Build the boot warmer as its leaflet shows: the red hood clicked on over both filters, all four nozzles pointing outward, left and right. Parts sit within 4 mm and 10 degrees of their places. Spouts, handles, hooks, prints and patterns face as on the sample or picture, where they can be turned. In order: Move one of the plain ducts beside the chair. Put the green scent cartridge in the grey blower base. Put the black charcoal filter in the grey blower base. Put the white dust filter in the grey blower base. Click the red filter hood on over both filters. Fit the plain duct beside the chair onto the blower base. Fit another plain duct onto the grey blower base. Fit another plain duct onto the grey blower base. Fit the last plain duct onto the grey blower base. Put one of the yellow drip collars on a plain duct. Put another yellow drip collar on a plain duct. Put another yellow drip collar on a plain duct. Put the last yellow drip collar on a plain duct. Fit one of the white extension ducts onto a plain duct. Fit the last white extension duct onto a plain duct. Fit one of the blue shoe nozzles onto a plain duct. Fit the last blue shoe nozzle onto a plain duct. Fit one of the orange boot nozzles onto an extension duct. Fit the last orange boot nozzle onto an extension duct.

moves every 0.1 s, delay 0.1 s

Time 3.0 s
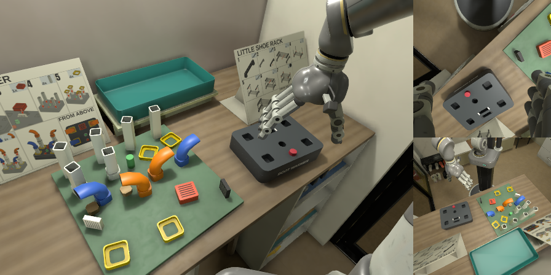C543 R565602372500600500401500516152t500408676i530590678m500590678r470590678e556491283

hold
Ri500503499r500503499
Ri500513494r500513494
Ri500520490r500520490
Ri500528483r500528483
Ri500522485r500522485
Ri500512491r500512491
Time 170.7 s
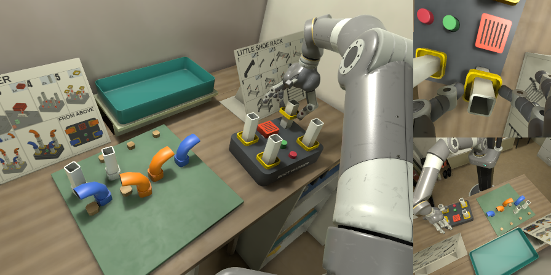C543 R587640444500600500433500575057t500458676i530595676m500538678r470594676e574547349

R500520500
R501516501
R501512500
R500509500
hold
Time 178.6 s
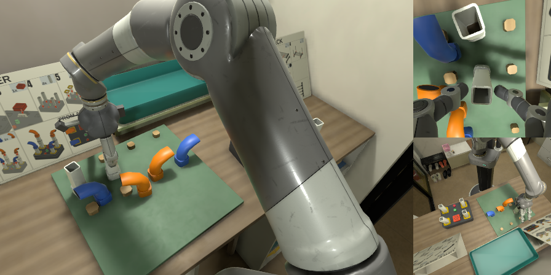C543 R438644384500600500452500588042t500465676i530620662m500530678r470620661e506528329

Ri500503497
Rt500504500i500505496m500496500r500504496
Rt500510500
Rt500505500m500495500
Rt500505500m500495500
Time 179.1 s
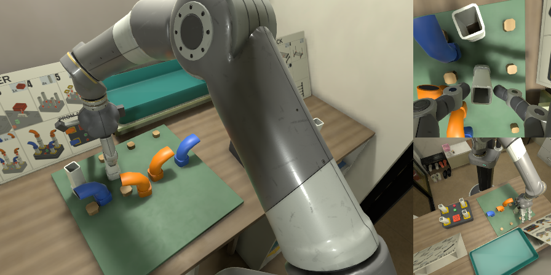C543 R438644384500600500452500588034t500471676i530622660m500528678r470624657e506528329

Rt500499500m500496500
Rt500501500m500499500
Rt500506498i500500499m500492497r500498502
Rt500513496i500497503m500484494r500493506
Rt500517494i500493506m500478491r500493506
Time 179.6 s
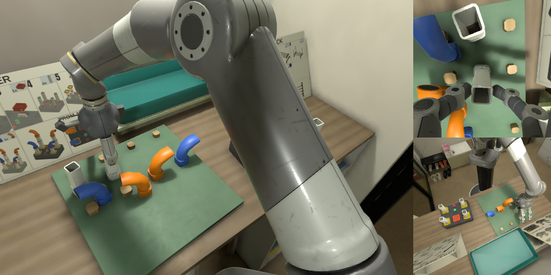C543 R438644384500600500452500588029t500472676i530621660m500525678r470624658e506528329

Ri500492506r500492506
Ri500492506m500478492r500492506
Ri500493505r500492506
Ri500493505r500492505
R500499500r500492505
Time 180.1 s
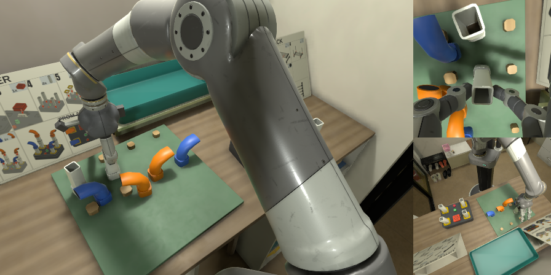C543 R438644384500600500452500588027t500474675i530611668m500524677r470612667e506528329

R500493500r500492505
R500486500i500500499r500492505
R500477500i500501499r500492504
R502471500
R509465502i500495503r500495502
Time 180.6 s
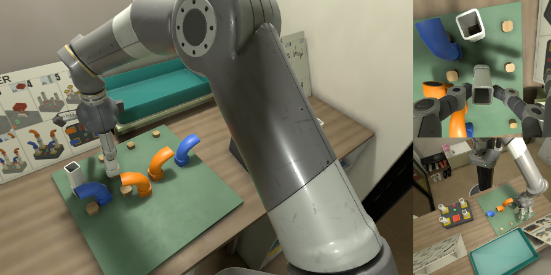C543 R438636384500600501452499588027t500474675i530607671m500524677r470599674e508524326

R518462505
R529465509i500495503r500497501
R538471511
R543476513
R545478513
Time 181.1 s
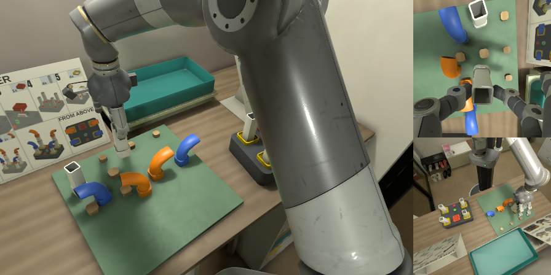C543 R453618389500600501452499588027t500474675i530602674m500524677r470594676e520514322

R547480514
R547483514
R547485514
R547486514500499500500
R548485514
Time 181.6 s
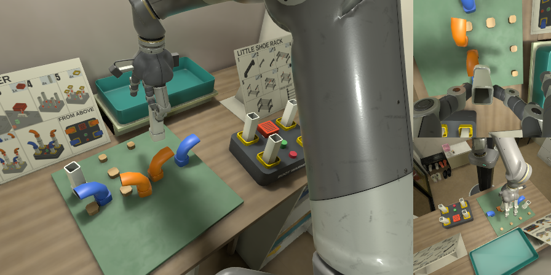C543 R478609397499600501452499588027t500474675i530602674m500524677r470594676e533508319

R549486514
R548488514
R548489514
R548488514
R549488514
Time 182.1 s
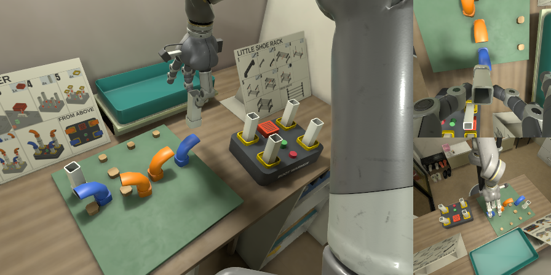C543 R505602406499600501451499587027t500474675i530602674m500524677r470594676e543505317

R549490515
R549491515
R548493514500499500500
R548494514
R547496514
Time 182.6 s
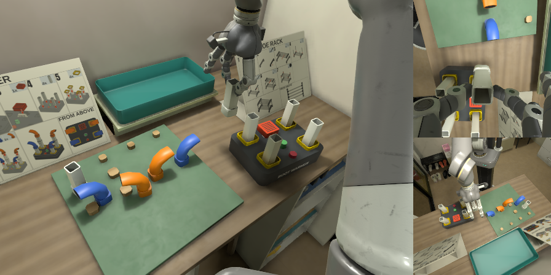C543 R531596415499600501450499587027t500474675i530602674m500524677r470594676e551506320

R543500513
R533508510
R523513507
R512515503
R503513501
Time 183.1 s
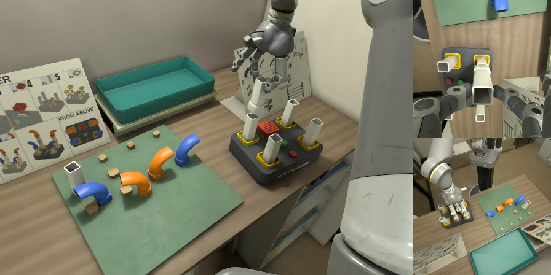C543 R550600421499600501450499587027t500474675i530602674m500524677r470594676e557510324

R500508499
hold
hold
hold
hold
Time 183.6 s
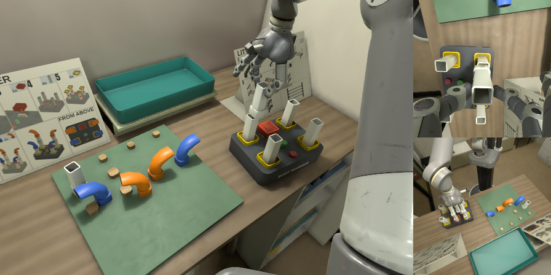C543 R550603421499600501450499587027t500474675i530602674m500524677r470594676e557510324

R498500500
R497501500
R496502499
R495502499
R496502499501500500500
R497504500
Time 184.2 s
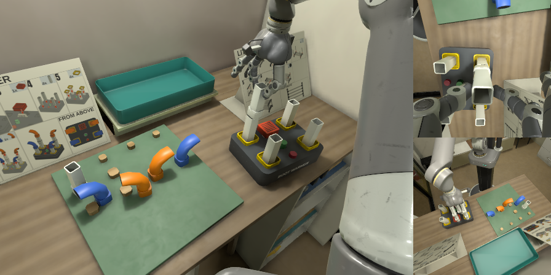C543 R548604421499600501450499587027t500474675i530602674m500524677r470594676e556510324

R499504500
R500505500
R500505500
R500505500
R500506500
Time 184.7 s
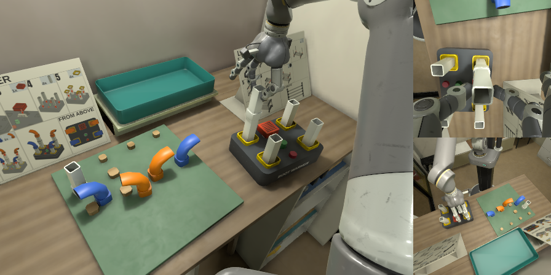C543 R548606421499600502450498587027t500474675i530602674m500524677r470594676e556510325

R501507499
R501508499
R501508498
R500509498
R500508499
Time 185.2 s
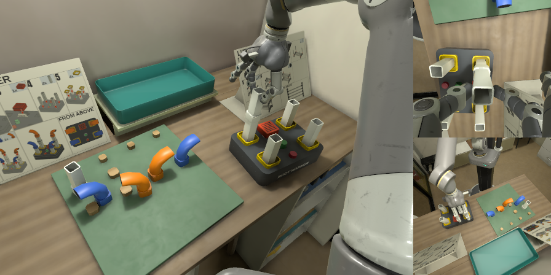C543 R548608420499600502450498587027t500475675i530602674m500525677r470594676e556510325

R500508500
R500509500
R500509499
R500509499
R500508500
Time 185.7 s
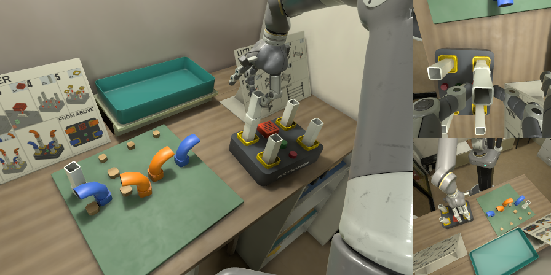C543 R548611420499600502450498587027t500475675i530602674m500525677r470594676e556511325

hold
hold
R500504500t500507498m500488497
R500501500500500500500t500500501m500499500
R500501500t500499500m500501500
R500500500t500498500m500502500
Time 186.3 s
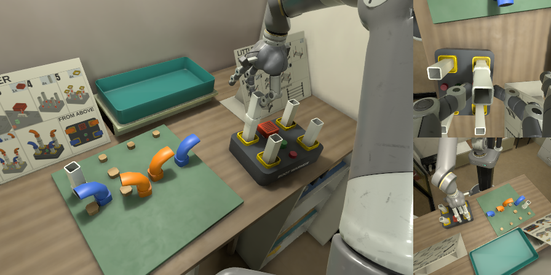C543 R548611420499600503450497587029t500473675i530602674m500526678r470594676e556510325

R500495500t500497500m500503500
R500487500t500495500i500506496m500504500r500509496
R499477500t500494500i500513492m500504500r500516491
R496472498i500514491r500517491
R482475493500503500500i500512491r500516490
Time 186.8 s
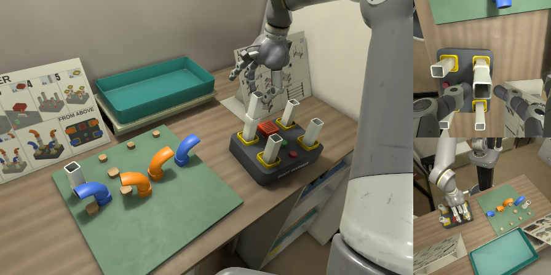C543 R547603420499600503450497587039t500468675i530611668m500531678r470605671e556508322

R467483488500506501500r500513491
R456492484500508501500i500505496r500511491
R453500482500510501500r500508493
R452505482500511501500i500505495
R452507482500512502500i500505496
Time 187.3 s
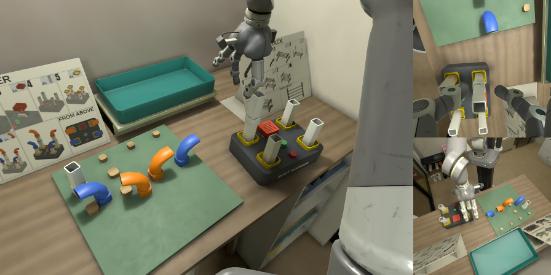C543 R527598411498600503463496593042t500466675i530619662m500531678r470623658e548503315

R451508482500513502500i500505496
R452509482500513502500i500505496
R452510482500513502500i500504496e488498495
R452511482500514502500i500502498
R453512482500514502500i500502498
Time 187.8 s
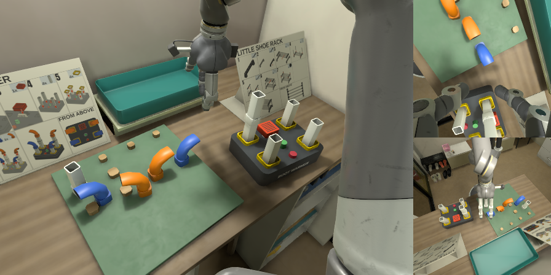C543 R498604400496600504491495599042t500466675i530622660m500531678r470624657e540502312

R453512482501514503500i500504496
R453512482500515503500
R453511482500515502500
R453512483500514502500i500503497
R453513482500514503500
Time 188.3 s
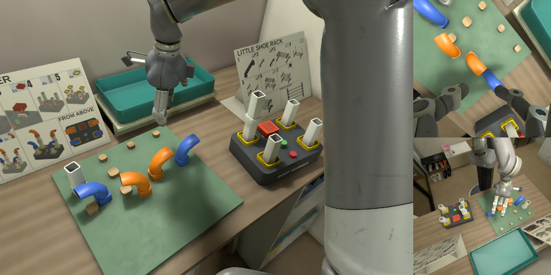C543 R474610390494600506517495598042t500466675i530621660m500531678r470624657e529503311

R453513482500514503500
R453513482500513503500i500503497
R453514482500513503500
R454515483500512502500
R454515483500511502500i500503497
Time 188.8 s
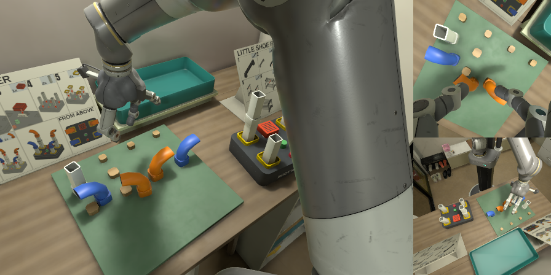C543 R448617379491599507542497591042t500466675i530620661m500531678r470624657e517508311

R454516483500511503500
R457517483500510502500
R461518485500508502500i500503497
R468518488500506502500
R476517491500504501500i500506494
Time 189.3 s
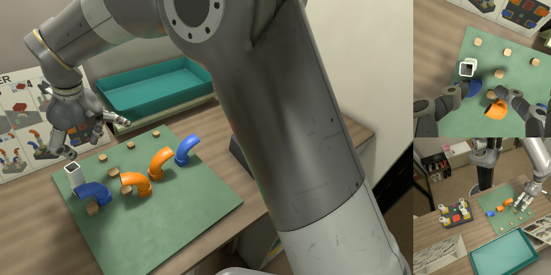C543 R425627369490599508558499582042t500466675i530618663m500531678r470624657e502516311

R485514494500502501500
R492512497500501501500
R497507499
hold
hold
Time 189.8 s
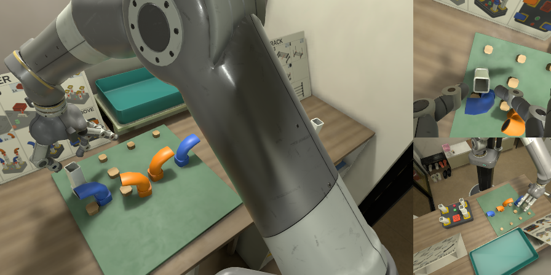C543 R419633367489599508561500580042t500466675i530619662m500531678r470624657e498519312

hold
R501504500500501500500
R501509500
R501513499500501501500
R501515500
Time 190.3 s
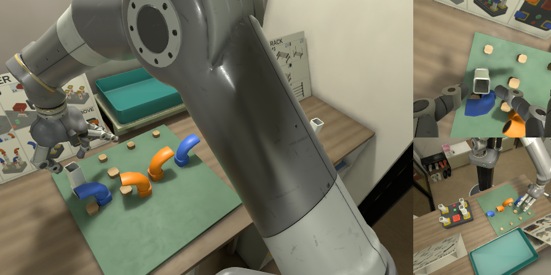C543 R419636367489599508561500579042t500466675i530619662m500531678r470624657e498520312

R501515500
R500514500
R500512500
R500508500
hold
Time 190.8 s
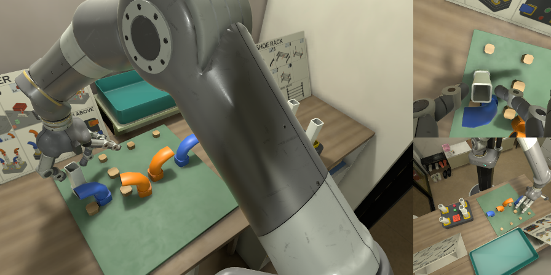C543 R419644367489599508562501579042t500466675i530619662m500531678r470624657e496522314

R500500499
hold
R500500500
Rt500503500m500497500
Rt500510500m500490500
Rt500503499i500505496m500495499r500499501
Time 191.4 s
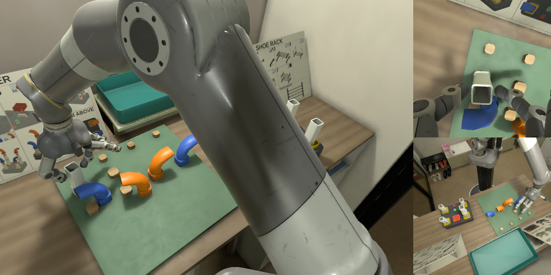C543 R419644367489599508562501579040t500467675i530619662m500530678r470624657e496523314

Rt500501500i500506495m500499500r500501500
Rt500501500m500498500
Rt500507499i500501499m500489498r500496503
Rt500513497i500495504m500480494r500493506
Rt500515496i500491507m500478492r500493506
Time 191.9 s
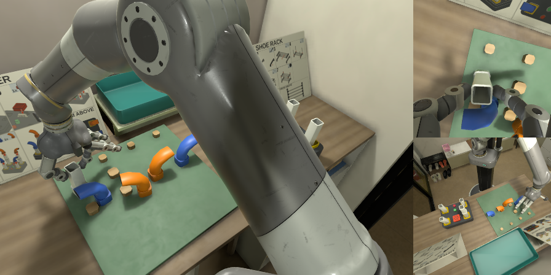C543 R419644367489599508562501579028t500472675i530622660m500524677r470621660e496523314

Rt500514495i500492506r500492506
Rt500515495i500492506m500478491r500492506
Ri500492505r500492506
Ri500492505r500492505
Ri500492505r500492505
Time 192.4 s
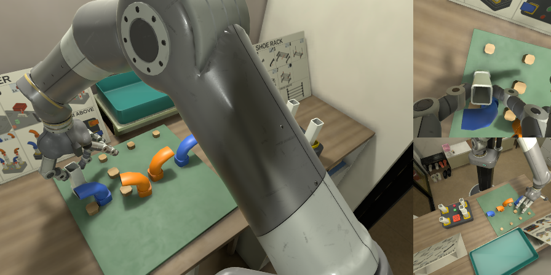C543 R419644367489599508562501579027t500473675i530610668m500523677r470611668e496523314

R500498500i500492505r500492505
R500492500i500492505r500492505
R500484500i500493504r500493504
R500474500
R501466500
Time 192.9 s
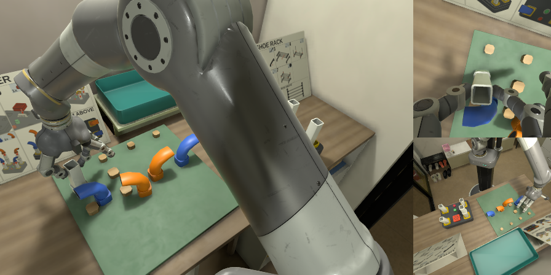C543 R419639367488599508562501579027t500473675i530599675m500523677r470600675e498520312

R506459502
R512455505
R524458510500501500500
R535464514500502500500
R542470516499502499500
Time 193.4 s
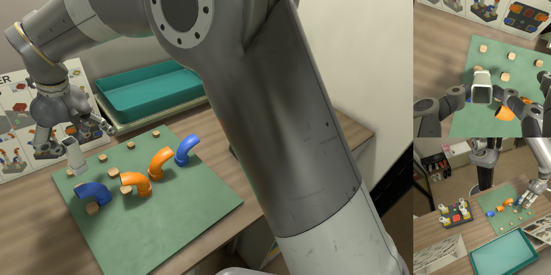C543 R427617370488599509562500578027t500473675i530598675m500523677r470599675e508510307

R545473517499502499500
R546477518500503500500
R547479519500503500500
R548480519499503499500
R548481519499503499500
